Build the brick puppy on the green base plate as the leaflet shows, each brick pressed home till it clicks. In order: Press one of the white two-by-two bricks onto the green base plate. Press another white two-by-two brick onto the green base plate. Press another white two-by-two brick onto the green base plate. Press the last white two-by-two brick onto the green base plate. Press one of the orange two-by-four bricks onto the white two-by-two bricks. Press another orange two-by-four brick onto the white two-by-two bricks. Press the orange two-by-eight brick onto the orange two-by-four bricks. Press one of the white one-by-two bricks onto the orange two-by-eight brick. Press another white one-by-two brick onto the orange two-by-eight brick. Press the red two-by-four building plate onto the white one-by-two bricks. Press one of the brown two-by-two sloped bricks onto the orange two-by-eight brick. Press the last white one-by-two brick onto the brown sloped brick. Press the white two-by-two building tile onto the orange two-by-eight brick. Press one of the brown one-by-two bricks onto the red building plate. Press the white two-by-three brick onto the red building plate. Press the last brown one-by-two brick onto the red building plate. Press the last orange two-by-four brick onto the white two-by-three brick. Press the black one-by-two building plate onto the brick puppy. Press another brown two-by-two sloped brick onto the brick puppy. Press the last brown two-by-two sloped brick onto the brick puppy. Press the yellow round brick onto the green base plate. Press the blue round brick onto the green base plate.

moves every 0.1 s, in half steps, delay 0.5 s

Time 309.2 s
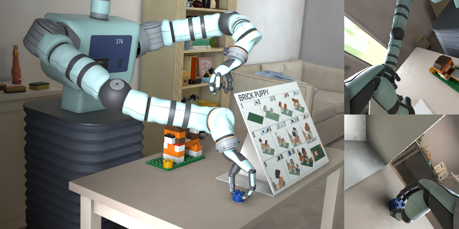C513 R551614524489599487576500435024t513520604i517556605m503556605e464556549 L540559583500600500570500572028t513488591i513433592m505463562e554504670

R489484498500496500500
R480474492500490500500
R462474488500474500500
R443476489500458500500t501524492i500485495m501490496e424518426
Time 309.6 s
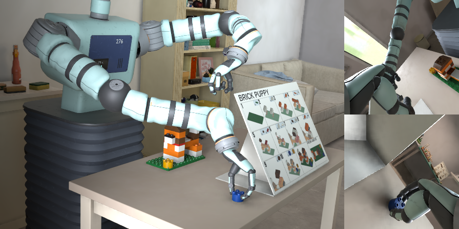C513 R550614524489599487576500435024t513519604i517556605m503556606e464556549 L540559583500600500570500572028t513488591i513433592m505463562e554504670

R428476499500444500500t501526491i500483495m501489496e408512421
R422478513501434502500t501529489i499482494m501488495
R419482527501428502500
R423484537503426500500
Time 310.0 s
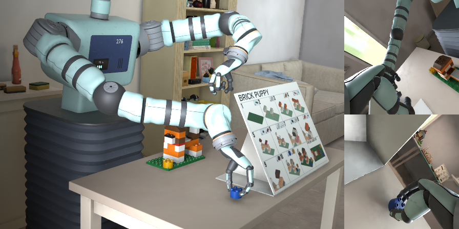C513 R548611523490599486580500440024t513519604i517556605m503556606e461557545 L541559583500600500570500572028t513488591i513433592m505463562e554504670

R427488542503428500500t503528490
R428490548501428502500t503527490i500483494
R432490553501428502500t502526492i500484495m500489496 L498498501
R435492553502426503500t502524492i500485495
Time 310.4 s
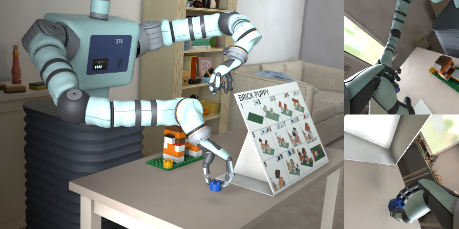C513 R533607524497598483598500481024t513519604i518556605m504556606e440561529 L540559583500600500570500572028t513488591i513433592m505463562e554504670

R437492556502426503500t502523493i499486496
R439494560503428500500t501522493i499487496m501490496
R443496562503428500500t501521494
R444496563501428502500t501520494i500487496
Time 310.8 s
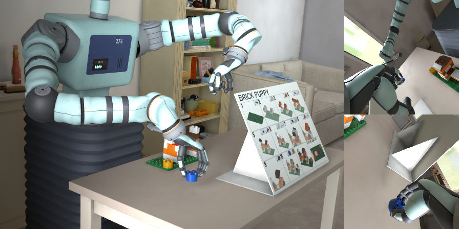C513 R517604534506598483594500535024t513519604i517556605m504556606e423558519 L540559583500600500570500572028t513488591i513433592m505463562e554504670

R448496566501428502500
R452498568501426502500t501521494
R455502568501426502500t502523492i499486495
R459502570501428502500t502525492i499485495m500489496
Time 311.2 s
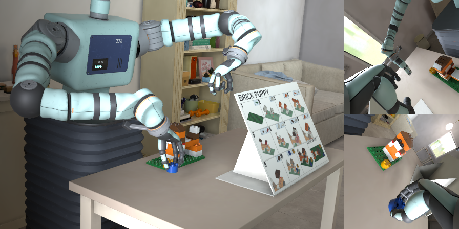C513 R503604546514598489561500579024t513519604i517556605m503556606e415555516 L540559583500600500570500572028t513488591i513433592m505463562e554504670

R467502575501428502500t502526492
R472506576501428502500t502528490i499483494m501488495
R483508573500432500500m501488495
R495508567500438500500t502527490i499484494
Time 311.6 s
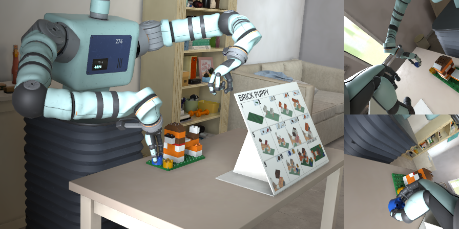C513 R492604561517599498510501600024t513519604i518556605m503556606e416555516 L540559583500600500570500572028t513488591i513433592m505463562e554504670

R507510559500450503500t502527491i499484495
R515510546498464501500
R513512530500478500500t502525492i498485495m501489496
R506514515502490499500t502522493i498487496m501490496
